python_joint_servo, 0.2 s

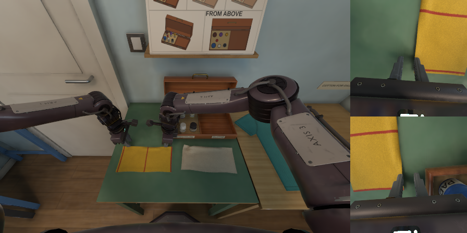R joints 92 4 -116 78 -58 9 76, 492 49 827, 0 14 -99, 100 -1 0, 22. L joints 95 49 -118 94 -60 7 44, 493 245 826, 0 -14 -99, -100 1 0, 22. Torso joints 722. Base. Head 0 48. Camera 137 2 1431, 66 0 -75, 0 -100 0
right.servo_j([1.607, 0.073, -2.016, 1.354, -1.009, 0.156, 1.327])
right.gripper.move(0.022)
left.servo_j([1.650, 0.854, -2.061, 1.634, -1.042, 0.122, 0.773])
left.gripper.move(0.022)
torso.move(0.722)
base.move(0.000, 0.000, 0.000)
head.move(0.000, 0.838)

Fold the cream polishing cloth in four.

right.servo_j([1.649, 0.112, -1.974, 1.413, -1.056, 0.159, 1.378])
right.gripper.move(0.046)
left.servo_j([1.686, 0.878, -2.032, 1.680, -1.089, 0.122, 0.832])
left.gripper.move(0.046)
